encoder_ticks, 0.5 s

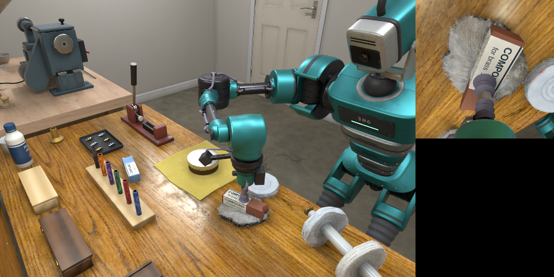R joints 124 37 -88 94 -89 92 -84, 459 -99 43, 0 0 -100, -63 -77 -1, 0. Torso joints 305. Camera 853 246 508, -55 -67 -50, -76 64 -2
3455,2468,1050,3118,1032,3100,1098,0,305

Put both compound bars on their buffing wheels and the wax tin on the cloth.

3454,2468,1050,3118,1032,3099,1098,40,305
